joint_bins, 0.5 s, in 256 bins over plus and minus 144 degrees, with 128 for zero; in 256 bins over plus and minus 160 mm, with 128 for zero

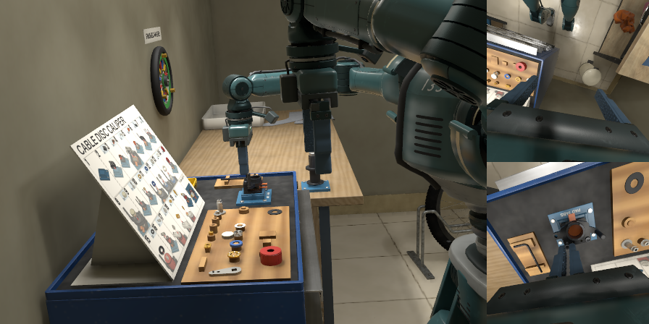R joints 86 75 -85 96 90 -92 27, 437 -434 75, 0 1 -100, 11 99 0, 8. L joints 132 51 -98 120 -55 98 -110, 326 183 263, 0 0 -100, 0 100 0, 110. Torso joints 464. Base. Camera 419 953 466, 1 -97 -26, -100 1 -8

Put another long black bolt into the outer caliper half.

127 128 128 128 128 129 128 0 128 128 128 128 128 128 128 255 128 128 128 128
